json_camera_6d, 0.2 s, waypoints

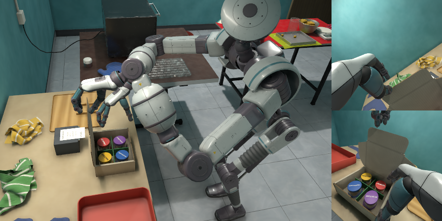R -239 50 1402, 1 94 35, -90 16 -40, 119, tips 21 -14 152, 30 130 154, 6 130 154. L -314 -9 1141, -39 81 43, 89 20 42, 22, tips 22 -37 153, 30 -79 154, 6 -80 155. Base. Camera 1047, 5 -79 -62
{"right": {"position": [-0.239, 0.050, 1.402], "rotation": [0.432, 0.309, -0.848, -0.902, 0.163, -0.400], "gripper": 0.119, "thumb": [0.021, -0.014, 0.152], "index": [0.030, 0.130, 0.154], "middle": [0.006, 0.130, 0.154]}, "left": {"position": [-0.314, -0.009, 1.141], "rotation": [-0.252, -0.544, 0.801, 0.887, 0.201, 0.416], "gripper": 0.022, "thumb": [0.022, -0.037, 0.153], "index": [0.030, -0.079, 0.154], "middle": [0.006, -0.080, 0.155]}, "base": [0.000, 0.000, 0.000]}

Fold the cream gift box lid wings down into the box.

{"right": {"position": [-0.239, 0.052, 1.403], "rotation": [0.432, 0.308, -0.848, -0.902, 0.163, -0.400], "gripper": 0.109, "thumb": [0.021, -0.003, 0.153], "index": [0.030, 0.124, 0.155], "middle": [0.006, 0.123, 0.154]}, "left": {"position": [-0.314, -0.002, 1.145], "rotation": [-0.261, -0.542, 0.799, 0.882, 0.203, 0.426], "gripper": 0.022, "thumb": [0.022, -0.038, 0.153], "index": [0.030, -0.078, 0.155], "middle": [0.006, -0.080, 0.155]}, "base": [0.000, 0.000, 0.000]}
